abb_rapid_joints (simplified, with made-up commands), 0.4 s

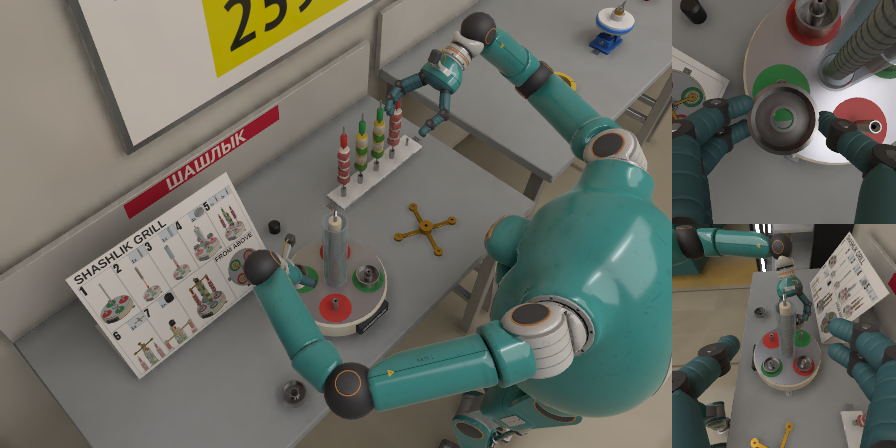R joints 69 57 -12 113 -74 73 -98, 441 -73 454, 22 85 -47, 97 -24 1, 74, tips 0 -46 146, 12 44 147, -12 46 146. L joints 68 61 -52 79 -75 72 -146, 554 214 139, 6 -51 -86, -99 -12 0, 50, tips 0 34 145, 12 -33 146, -12 -33 146. Torso joints 474. Base. Camera 91 804 1334, 31 -51 -80, -86 -51 0
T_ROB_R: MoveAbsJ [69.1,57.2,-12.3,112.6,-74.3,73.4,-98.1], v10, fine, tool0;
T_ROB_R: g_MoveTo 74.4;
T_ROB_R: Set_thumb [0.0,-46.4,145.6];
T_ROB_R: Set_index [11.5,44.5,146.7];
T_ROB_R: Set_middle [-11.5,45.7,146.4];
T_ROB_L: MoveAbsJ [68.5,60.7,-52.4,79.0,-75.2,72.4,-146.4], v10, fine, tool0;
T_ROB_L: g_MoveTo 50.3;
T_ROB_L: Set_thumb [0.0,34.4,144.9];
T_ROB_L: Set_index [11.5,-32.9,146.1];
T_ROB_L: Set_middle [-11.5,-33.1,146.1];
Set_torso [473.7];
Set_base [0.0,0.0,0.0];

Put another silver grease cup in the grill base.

T_ROB_R: g_MoveTo 74.6;
T_ROB_R: Set_thumb [0.0,-46.6,145.5];
T_ROB_R: Set_index [11.5,44.8,146.7];
T_ROB_R: Set_middle [-11.5,46.2,146.4];
T_ROB_L: MoveAbsJ [71.5,54.8,-53.8,75.0,-75.9,75.1,-150.2], v100, fine, tool0;
T_ROB_L: g_MoveTo 35.4;
T_ROB_L: Set_thumb [0.0,21.6,142.2];
T_ROB_L: Set_index [11.5,-22.3,144.1];
T_ROB_L: Set_middle [-11.5,-22.7,144.3];
